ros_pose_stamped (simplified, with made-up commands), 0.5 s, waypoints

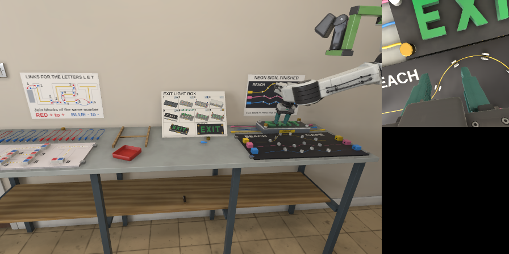R 713 221 107, 27 0 -96, -6 -100 -2, 50. Base. Camera -458 936 537, 93 -11 -36, -11 -99 2
pose: {position: {x: 0.7128, y: 0.2209, z: 0.1075}, orientation: {x: -0.990, y: 0.033, z: -0.138, w: 0.004}}
gripper: {position: 0.0497}
base: {forward: 0.0000, left: 0.0000, turn_left: 0.000}

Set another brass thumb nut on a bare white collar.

pose: {position: {x: 0.7128, y: 0.2210, z: 0.1077}, orientation: {x: -0.990, y: 0.033, z: -0.136, w: 0.004}}
base: {forward: 0.0000, left: 0.0831, turn_left: 0.000}
